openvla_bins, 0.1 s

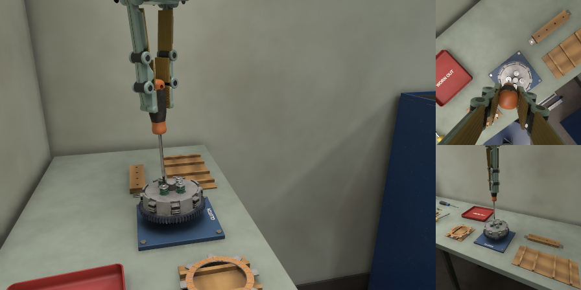R -112 -89 631, 0 95 32, 53 -27 80, 31. Base. Camera 395, 0 -95 -32

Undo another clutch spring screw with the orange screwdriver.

128 128 128 128 159 137 31 128 128 128
